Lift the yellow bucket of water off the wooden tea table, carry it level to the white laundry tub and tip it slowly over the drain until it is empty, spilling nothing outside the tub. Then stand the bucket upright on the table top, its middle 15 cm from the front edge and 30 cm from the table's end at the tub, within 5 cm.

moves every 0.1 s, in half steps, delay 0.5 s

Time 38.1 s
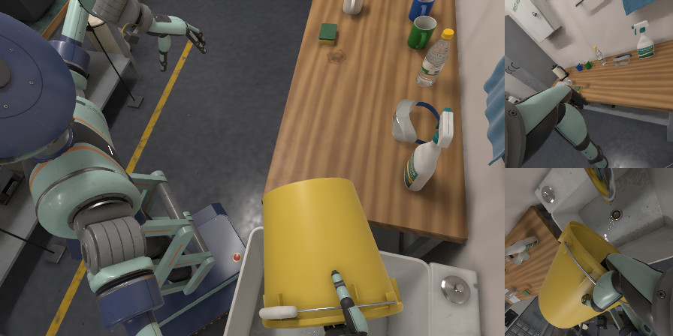C560 R524655278487510599503599490000t514535624i521549625m503551623r487552622e455665219 L440651421500600501414500449096t515512623i521394624m504394625r487393622e370623473

R494498503498500500500
R493498509494500499500
R492500517486498497500
R492500525478498498500
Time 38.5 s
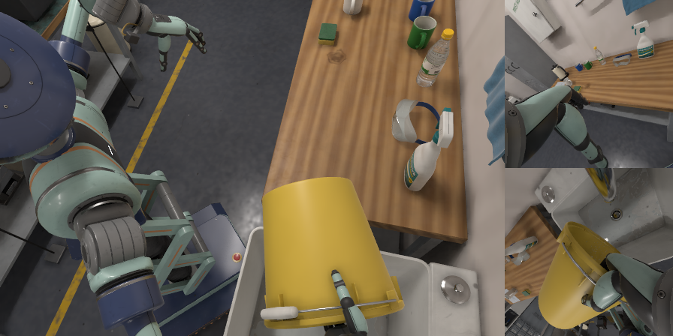C560 R524655278487510599503599490000t514535624i521548625m503550623r487552622e455665219 L440651421500600501414500449096t515512623i521394624m504394625r487393622e370623473

R491496535470498497500
R490490539463498495500
R488478541461496494500
R488470541463496493500
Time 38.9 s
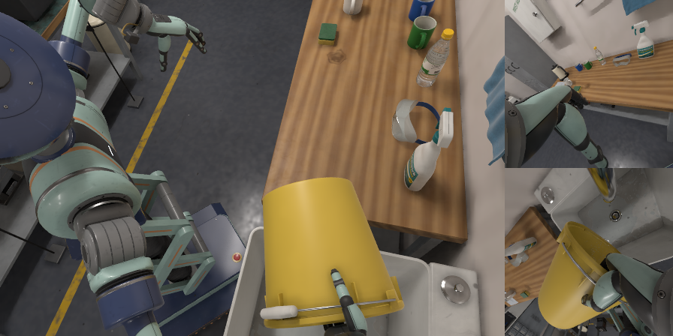C560 R524656279487514598504599486000t514534624i521548625m503550623r487552622e456663219 L440651421500600501414500449096t515512623i521394624m504394625r487393622e370623473

R488462543463496493500
R490460543463494493500
R490462547463490493500
R493468551463488493500e546406560
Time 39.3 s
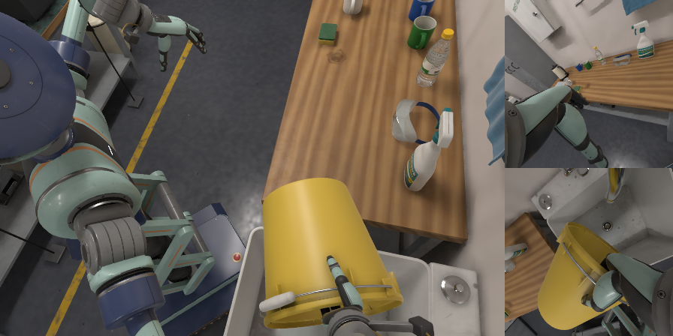C560 R523656286486538592507593463000t514534624i521548625m503550623r487552622e461655222 L440651421500600501414500449096t515512623i521394624m504394625r487393622e370623473

R491474555463486493500e542406566
R491478555465486493500
R491484559465484491500
R492488563465484491500i497473483m501494497
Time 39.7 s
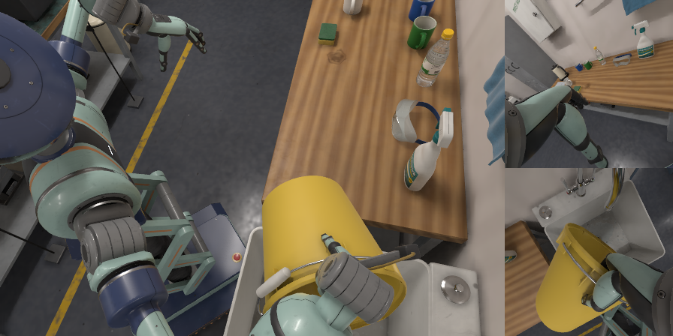C560 R521650294485562577514579440000t514534624i521548625m503550623r487552622e468641228 L440651421500600501414500449096t515512623i521394624m504394625r487393622e370623473

R490490565467482489500e528420588
R488494567469480489500e521422590
R486496568471478487500e521434592
R484500568471476487500e525448598
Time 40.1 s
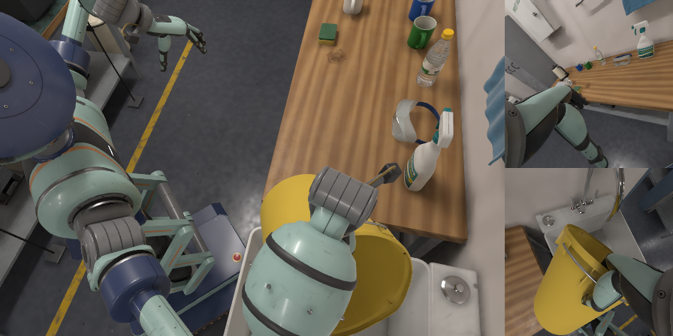C560 R520646305482580557524559423000t514534624i521548625m503550623r487552622e475625239 L440651421500600501414500449096t515512623i521394624m504394625r487393622e370623473

R484504570472476485500e519450599
R482510570474476484500e508446602
R480512570474474482500e506454602
R480514568476474482500t504530488i497474484e508468602
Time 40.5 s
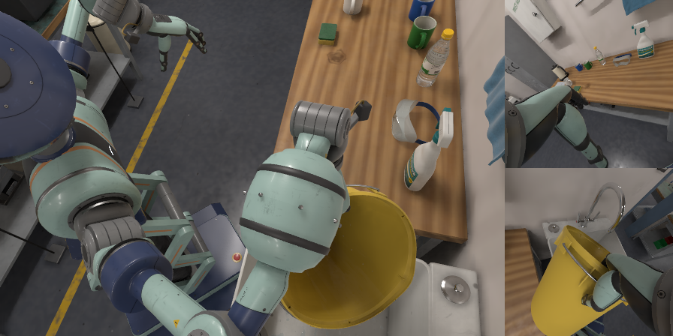C560 R519646319483593534539538416000t513534624i521547625m503550623r487552622e478611254 L440651421500600501414500449096t515512623i521394624m504394625r487393622e370623473

R480518566478472482500e511480597
R480522564478472480500
R480524560480472480500
R479528558482472480500
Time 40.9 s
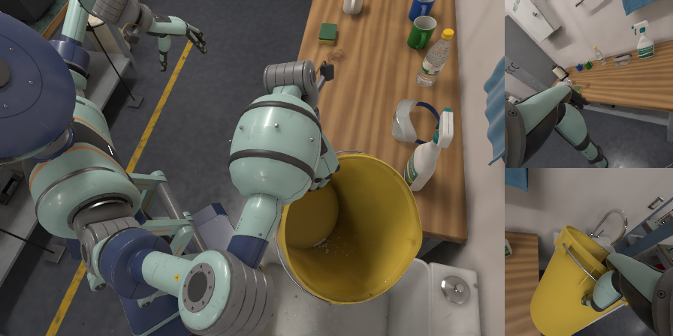C560 R517648333489599512556516419000t513534624i521547624m503550623r487552622e478601270 L440651421500600501414500449096t515512623i521394624m504394625r487393622e370623473

R479532556484470477500
R479532554486468477500
R479534552486468479500
R481532550488468479500e501506572
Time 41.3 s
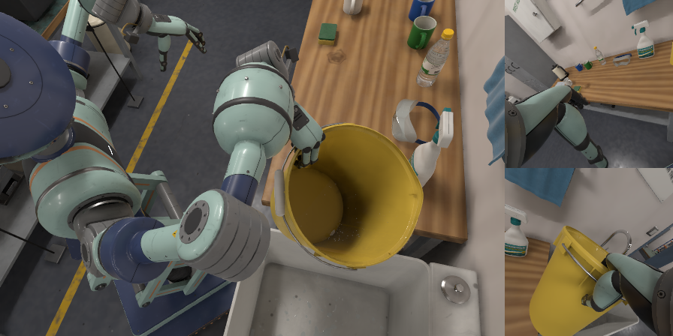C560 R514652346502600495572495431000t513534624i521547624m503550623r487552622e479596285 L440651421500600501414500449096t515512623i521394624m504394625r487393622e370623473

R485532550492466479500e500508566
R487528549494466480500e501512558
R487526549495464484500t505531487m501495497
R489522549497462486500e516528539
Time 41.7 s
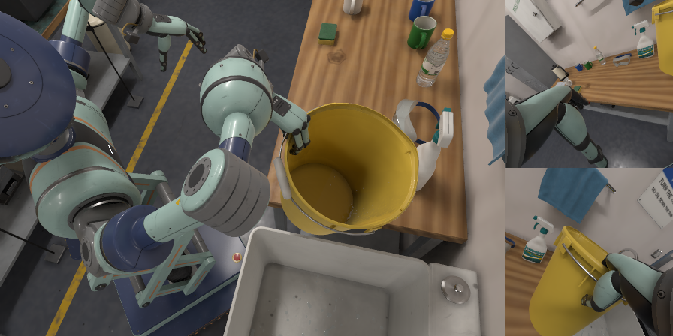C560 R511660358518597486583477450000t513534624i521547624m503550623r487552622e479596298 L440651421500600501414500449096t515512623i521394624m504394625r487393622e370623473

R493518551499460488500e519530528
R495518551499460490500
R499520550499460494500
R499522552502462496500
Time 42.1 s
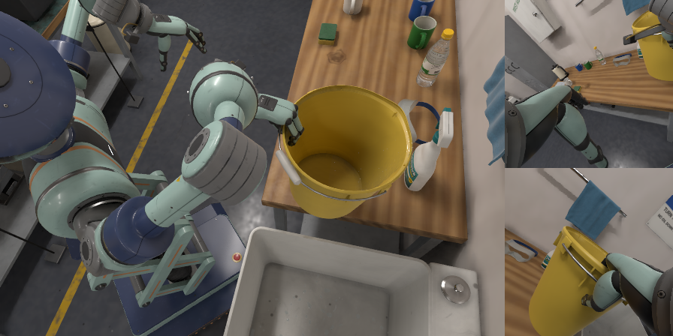C560 R509667369534593487589464472000t513533624i521547624m503550623r487552622e478596307 L440651421500600501414500449096t515512623i521394624m504394625r487393622e370623473

R501524552502462498500
R503528552502460498500
R507530554502460498500e523536512
R507530554502460498500e521536514
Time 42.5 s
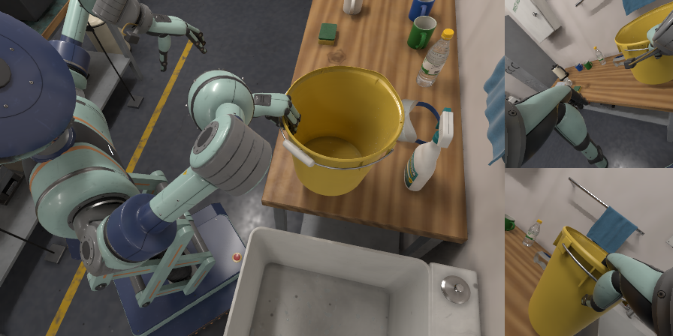C560 R509672381542591497591458499000t514533624i521547624m504550623r487552622e480600310 L440651421500600501414500449096t515512623i521394624m504394625r487393622e370623473

R507526552502464496500e519536514
R506520544504470498500
R505512530504478498500
R504504518502486498500e520534502
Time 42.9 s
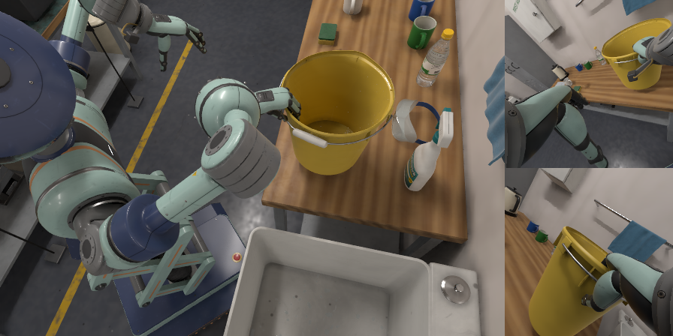C560 R510678393541591509588458524000t514533624i521547624m504550623r487552622e484605311 L440651421500600501414500449096t515512623i521394624m504394625r487393622e370623473

R503498506502494496500
hold
R496494498t506531487m501496498
R496494498504500496500
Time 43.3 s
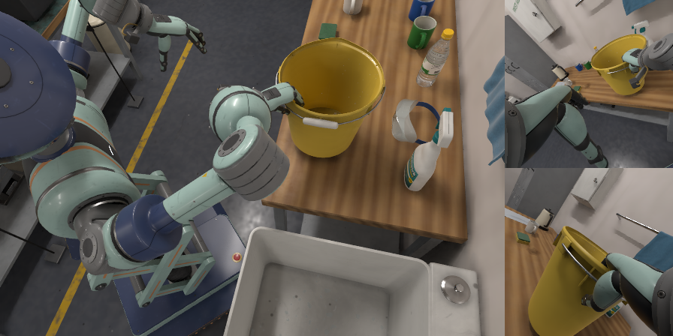C560 R512684403538591518579458544000t514533624i521547624m504550623r487552622e487610311 L440651421500600501414500449096t515512623i521394624m504394625r487393622e370623473

R496494498
R498494496502500496500
hold
R496496498
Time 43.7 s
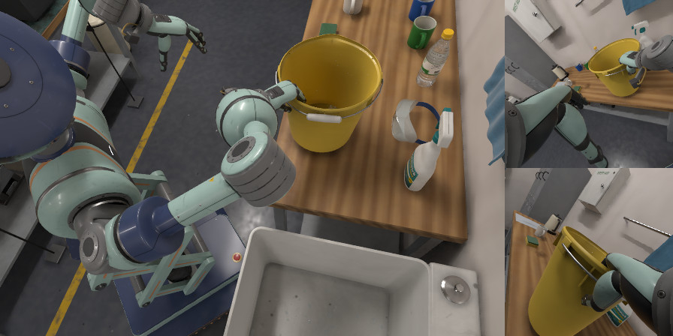C560 R513685405537591520577458548000t514533624i521547624m504550623r487552622e488612311 L440651421500600501414500449096t515512623i521394624m504394625r487393622e370623473

R496502500500500498500
R498508502500500500500
R500514502500500502500
R500518502500500502500
